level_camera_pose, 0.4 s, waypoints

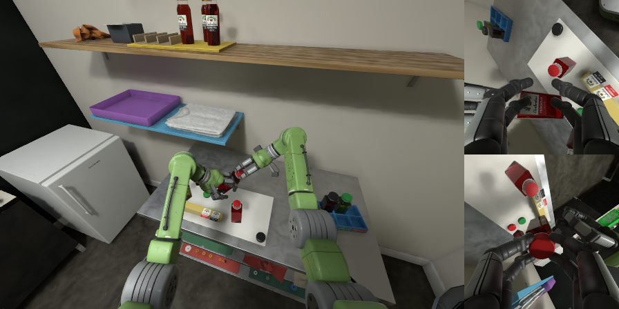R 41 534 508, -71 70 -1, -48 -49 -73, 22, tips 19 -18 145, 18 19 146, -18 19 146, -18 -18 146. L -17 572 446, 54 81 25, -74 59 -33, 28, tips 18 23 146, 18 -21 146, -18 -27 147, -18 24 146. Base. Camera 826, 0 65 76, 100 0 0
R510633377429570499452451427022t500500500i500500500m500500500r500500500 L496643361554581525426559467028t500500500i500500500m500500500r500500500 B500500500

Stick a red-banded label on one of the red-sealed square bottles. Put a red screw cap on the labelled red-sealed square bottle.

R510633377428570498464460415006t499513495i504477490m504479491r504521492 L492639361559577523419556517068t500518500i500479500m500485500r500518500
